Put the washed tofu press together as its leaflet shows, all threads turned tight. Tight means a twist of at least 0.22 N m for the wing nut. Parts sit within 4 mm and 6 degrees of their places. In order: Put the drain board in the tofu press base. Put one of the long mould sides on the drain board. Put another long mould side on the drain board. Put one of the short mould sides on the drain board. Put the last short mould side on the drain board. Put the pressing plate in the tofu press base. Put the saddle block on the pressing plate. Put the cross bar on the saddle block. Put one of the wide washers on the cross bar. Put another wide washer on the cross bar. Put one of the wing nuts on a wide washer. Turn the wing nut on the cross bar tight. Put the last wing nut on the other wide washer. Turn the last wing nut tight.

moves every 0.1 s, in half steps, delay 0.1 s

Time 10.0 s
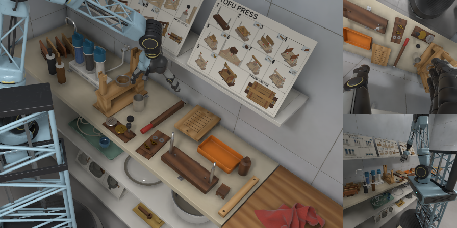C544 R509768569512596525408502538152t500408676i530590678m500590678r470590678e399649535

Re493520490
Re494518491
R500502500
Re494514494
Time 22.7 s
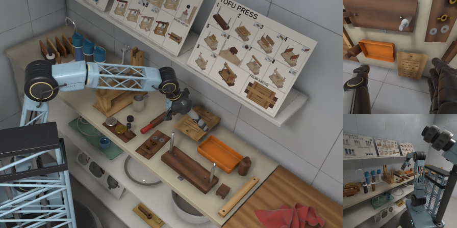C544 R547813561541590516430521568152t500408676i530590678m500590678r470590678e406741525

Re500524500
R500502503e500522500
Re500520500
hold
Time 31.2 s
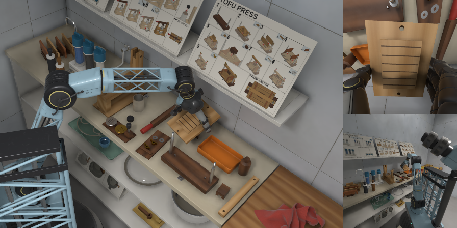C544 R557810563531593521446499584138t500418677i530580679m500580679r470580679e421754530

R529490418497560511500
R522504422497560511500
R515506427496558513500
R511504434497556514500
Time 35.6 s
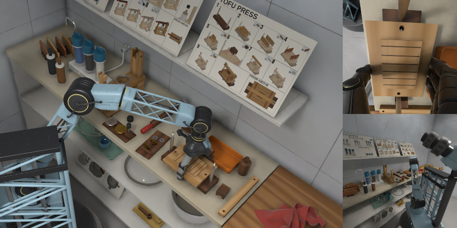C544 R554842521501600501569498573138t500418677i530580679m500580679r470580679e439763534

R499516499
hold
R500502500
hold
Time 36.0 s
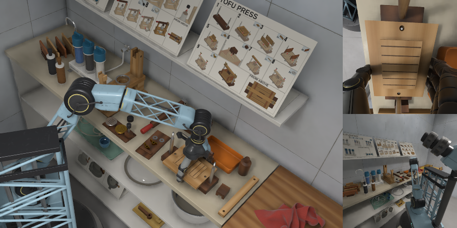C544 R554845521501600501569498573138t500418677i530580679m500580679r470580679e440764534

hold
R500498500
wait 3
R500500500t500513503i500494501m500493502r500493502
Rt500502500i500499500m500499500r500499500
Rt500499500i500501500m500501500r500501500
hold
Rt500500501i500501500m500501500r500501500
Rt500500501
Rt500497501i500504501m500504501r500504501
Rt500494500i500506500m500506500r500506500
Rt500492499i500507500m500507500r500506500
Ri500504499m500504499r500504499
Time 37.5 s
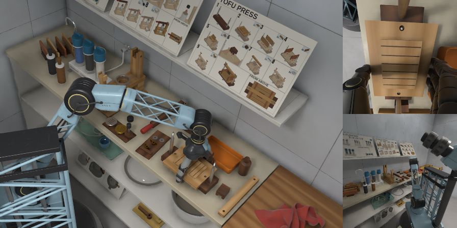C544 R555845521501600501569498573150t500412677i530586679m500586679r470586679e440764534

R500494500t500498499
R500480500
R500466500i500501500m500501500
R497454500i500501500
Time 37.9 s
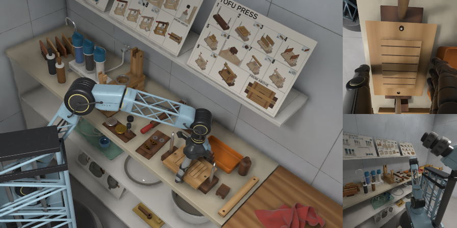C544 R555843521501600501569498573152t500408677i530589678m500590678r470590678e440764534

R496448504t500502500i500498500m500497500r500497500
R489446511t500506500i500493500m500493500r500493500
R484450518t500509500i500491500m500490500r500491500
R481460518t500510499i500490499m500490499r500490499
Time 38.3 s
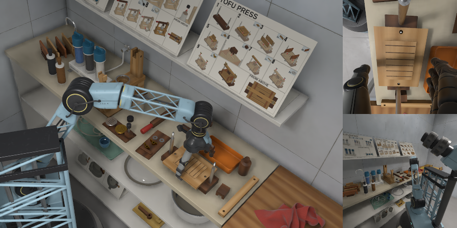C544 R554834522501600501569498573152t500410677i530587679m500587679r470587678e438763533

R484470515t500509499i500490499m500490499r500490499
Rt500508500i500490500m500490500r500489500
R497496503t500507500i500490500m500489500r500489500
Rt500507500i500489500m500489500r500489501
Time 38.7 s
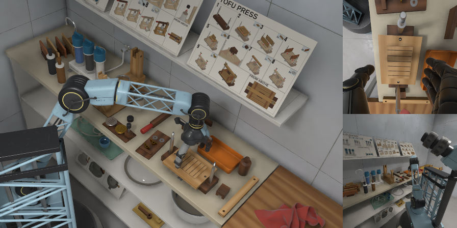C544 R551827525501600501569498573129t500421676i530574678m500574678r470574678e435761534

Rt500507499i500489500m500488500r500489500
Rt500507499i500489500m500489500r500488500
Rt500508499i500489500m500488500r500488500
Rt500509500i500488500m500488500r500488500
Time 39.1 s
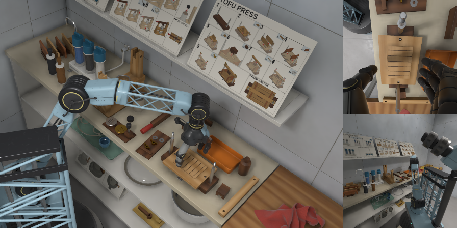C544 R551827524501600501569498573107t500429676i530562678m500560678r470560678e435761533

Rt500510500i500488500m500488500r500488500
Rt500510500i500488500m500488500r500488500
Rt500511500i500488500m500488500r500488500
Rt500511500i500488500m500488500r500488500e501492501
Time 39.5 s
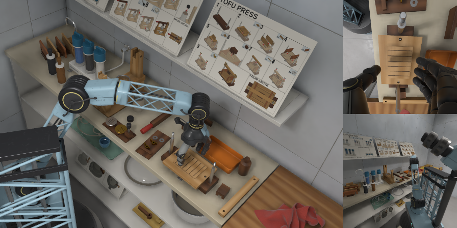C544 R551827524501600501569498573084t500439676i530548678m500547678r470546678e435761533

Rt500510500i500488500m500488500r500488500
Rt500510500i500488500m500488500r500488500e501484501
R500502500t500511500i500488500m500488500r500488500e501484501
Rt500512500i500488500m500488500r500488500e501478501
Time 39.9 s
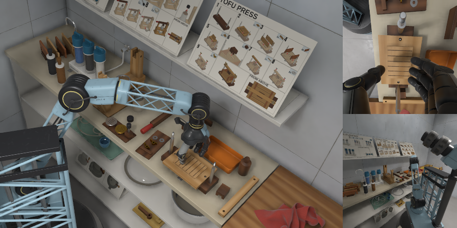C544 R551827524501600501569498573059t500450676i530534678m500533678r470532678e435759534

Rt500512500i500488500m500490500r500490500e501478501
Rt500512500i500494500m500495500r500495500e501476501
Rt500512500i500495500m500496500r500496500e501474501
Rt500512500r500498500e501472501
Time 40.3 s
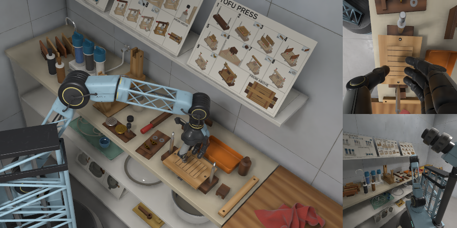C544 R551827524501600501569498573034t500463676i530521678m500521678r470521678e435755534

Rt500512500e501470501
Rt500504499i500497499m500497499r500497499e503468503
Rt500501500i500500499m500499500r500499500e504468501
R500500500t500502500m500501500r500501500e504466501
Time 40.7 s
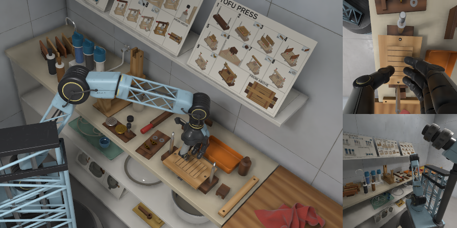C544 R551828524501600501569498573020t500475676i530519678m500519678r470519678e435749534

Rt500502500i500499500m500499500r500499500e506464503
Rt500508498i500496500m500497499r500497499e506460503
Rt500502500i500500501m500501500r500501500e507460504
Rt500502500i500501500m500500499r500501500e507460504
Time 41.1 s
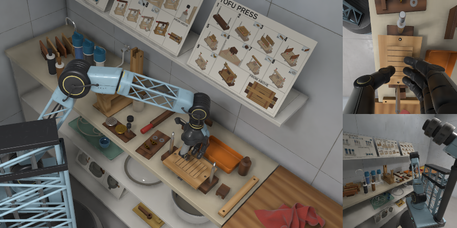C544 R551828525501600501569498573017t500477676i530517678m500517678r470517678e436742535

Rt500500501m500502501e507460504
R499500501500500500500i500502500e508460503
Re508460503
Re510462504
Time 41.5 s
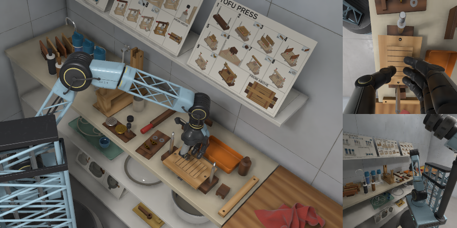C544 R551828525501600501569498573016t500479676i530518678m500519678r470518678e438734536

R500500497e510462504
Re510462504
Re511462503
Re511462503
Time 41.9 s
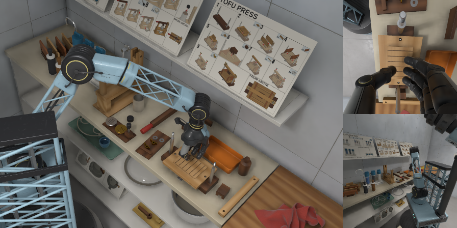C544 R551828524501600501569499573016t500479676i530519678m500519678r470518678e440726537

Re511462503
Re513464504
Re513464504
Re513464504
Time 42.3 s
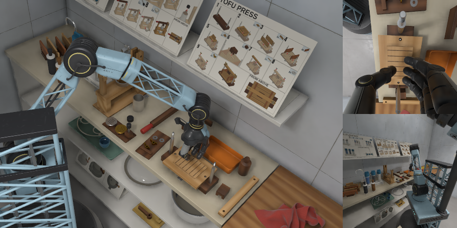C544 R551828524501600501569498572016t500479676i530519678m500519678r470518678e443719537

Re513464504
Re514466506
Re516466504
Re514466503
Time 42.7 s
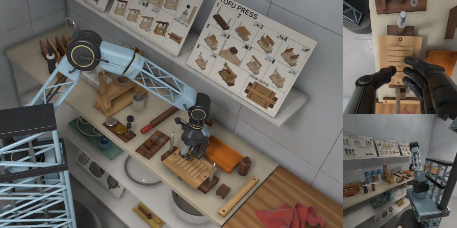C544 R551828524501600501569499573016t500479676i530519678m500519678r470518678e446712538

Re514466503
Re516468504
Re516468504
Re516468504
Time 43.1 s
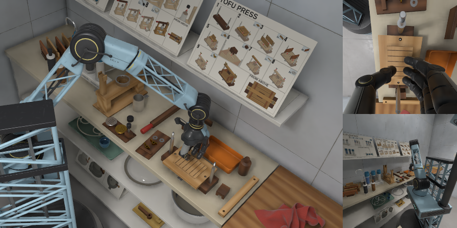C544 R551828525501600501569498572016t500479676i530519678m500519678r470518678e449705539

Re516468504
R499498501e517468503
Re517468503
Re517468503
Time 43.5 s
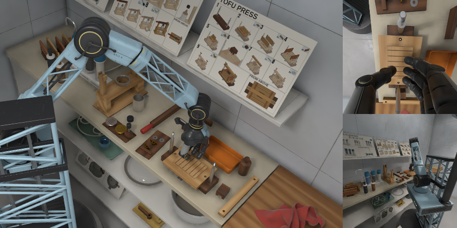C544 R551828525501600501569499572016t500479676i530519678m500519678r470518678e452699540

Re520470503
Re517474503
R499498499e513478502
Re511480500
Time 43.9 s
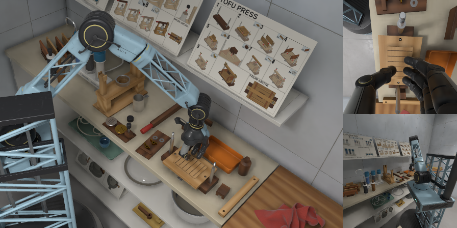C544 R551828525501600501569499573016t500479676i530519678m500519678r470518678e456693541

Re511482500
Re513484502
Re510486502
Re508486500
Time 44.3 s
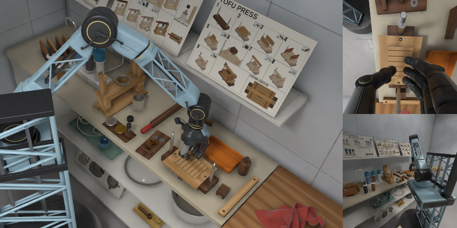C544 R551828524501600501569499572016t500479676i530519678m500519678r470518678e459690541

Re507488501
hold
R500498500e506492500
Re506494500
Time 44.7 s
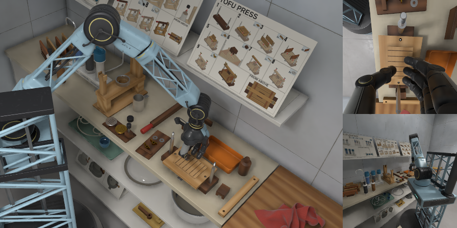C544 R551828525501600501569498572016t500479676i530519678m500519678r470518678e460688541

hold
hold
hold
hold
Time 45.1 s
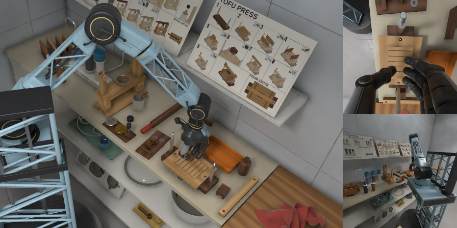C544 R551828525501600501569498572016t500479676i530519678m500519678r470518678e461687541

hold
R490480513500502500500
R480458525
R464434544501504499500
R454424553501506499500
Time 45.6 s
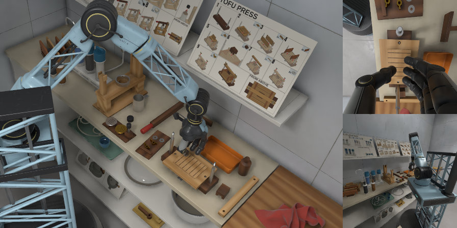C544 R548822528501600502570498572016t500479676i530519678m500519678r470518678e458684542

R446420562501506499500
R437424564503506500500
R431430567503506500500
R430436569
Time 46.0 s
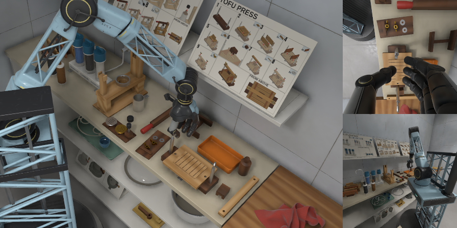C544 R535805542503600504573495568016t500479676i530519678m500519678r470518678e438671544

R427442571500504500500
R424448571501506501500
R422454571503506500500
R420458573
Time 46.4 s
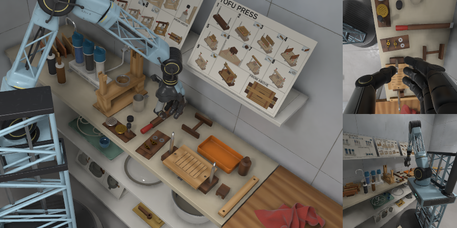C544 R522796554504600504575495566016t500479676i530519678m500519678r470518678e425665544

R417462576503502500500
R417468576503504500500
R414472576
R413476574500504500500
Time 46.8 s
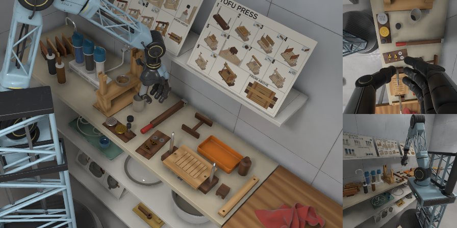C544 R505788569505600506577493564016t500479676i530519678m500519678r470518678e409658540

R413480577501504499500
R413484577
R413486577503502500500
R413488577503504500500
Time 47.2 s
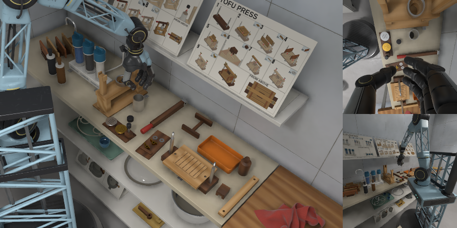C544 R487784585506600506578491562016t500479676i530519678m500519678r470518678e397655535

R410492577503504500500
R413494577
R414496578503502500500
R413498577501504499500
